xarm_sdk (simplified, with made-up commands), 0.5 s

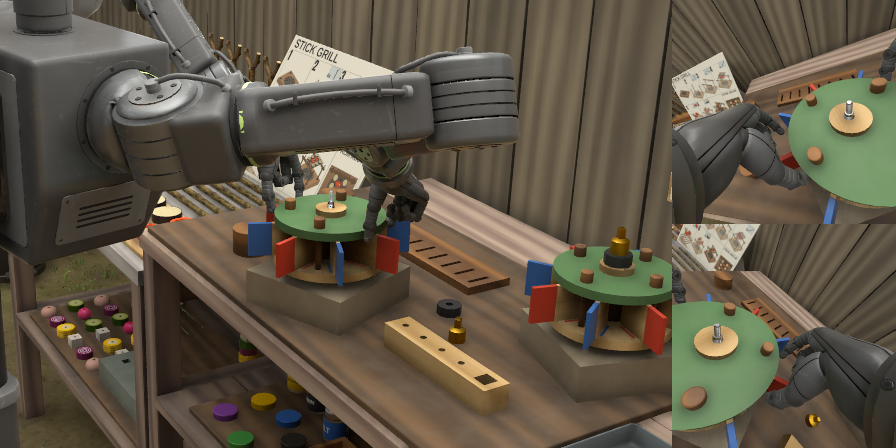R 482 -125 146, -6 25 -97, 99 13 -3, 32, tips 10 9 105, 18 70 106, 6 36 63, -8 34 55, -18 33 50. L 448 42 147, 4 -25 -97, -96 -27 3, 40, tips 14 -3 104, 12 -75 105, 6 -37 62, -8 -34 55, -17 -33 50. Base. Camera -557 -1137 705, 64 68 -36, 74 -68 3
right.set_servo_cartesian([482.1, -125.5, 146.0, -178.4, -14.9, 96.9])
right.set_gripper_position(335)
right.move_thumb(10.1, 8.8, 105.0)
right.move_index(18.4, 70.1, 105.8)
right.move_middle(5.5, 36.3, 62.6)
right.move_ring(-8.3, 33.7, 55.2)
right.move_little(-18.2, 32.9, 49.9)
left.set_servo_cartesian([448.1, 42.0, 147.3, 178.5, -14.7, -74.1])
left.set_gripper_position(426)
left.move_thumb(13.6, -2.8, 104.4)
left.move_index(11.6, -75.0, 105.4)
left.move_middle(5.7, -36.7, 62.4)
left.move_ring(-7.9, -34.3, 55.0)
left.move_little(-17.5, -33.2, 50.2)
base.move(0.0, 0.0, 0.0)

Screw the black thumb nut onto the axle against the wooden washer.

right.set_servo_cartesian([538.2, -190.6, 183.5, -180.2, 0.5, 101.1])
right.set_gripper_position(459)
right.move_thumb(12.0, 0.8, 105.0)
right.move_index(13.5, 77.5, 105.9)
right.move_middle(5.5, 36.4, 62.2)
right.move_ring(-8.3, 33.7, 55.6)
right.move_little(-18.1, 32.9, 50.0)
left.set_servo_cartesian([454.4, 40.8, 185.2, 177.9, -17.9, -90.5])
left.set_gripper_position(414)
left.move_thumb(12.5, -4.3, 104.3)
left.move_index(13.1, -74.9, 105.5)
left.move_middle(5.7, -36.8, 62.0)
left.move_ring(-8.0, -34.1, 54.9)
left.move_little(-17.3, -33.2, 50.3)
base.move(0.0, 0.1, 0.0)
